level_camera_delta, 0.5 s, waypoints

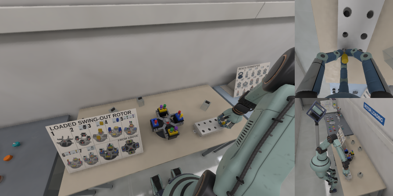R 521 616 334, 0 100 0, 17 0 99, 8, tips 0 -10 146, 11 7 146, -11 6 146. Base. Camera 683, 0 73 69, 100 0 0

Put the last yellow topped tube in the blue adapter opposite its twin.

R489419500500505500492t500506497i493496496m508496496 B500500500
